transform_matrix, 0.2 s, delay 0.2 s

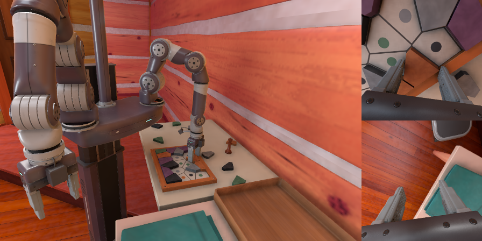R 307 -382 251, -1 0 -100, 1 100 0, 65. L 277 288 36, 0 0 -100, -3 100 0, 67. Base. Camera 731 -504 614, -53 76 -38, 80 59 5
right matrix: -1.000 0.009 -0.009 0.307 0.009 1.000 0.002 -0.382 0.009 0.002 -1.000 0.251; gripper: 0.065
left matrix: -0.999 -0.033 -0.001 0.277 -0.033 0.999 -0.001 0.288 0.001 -0.001 -1.000 0.036; gripper: 0.067
base: 0.000 0.000 0.000

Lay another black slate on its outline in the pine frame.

right matrix: -1.000 0.009 -0.010 0.307 0.009 1.000 0.003 -0.382 0.010 0.002 -1.000 0.251
left matrix: -0.999 -0.050 0.000 0.278 -0.050 0.999 0.000 0.291 0.000 0.000 -1.000 0.060
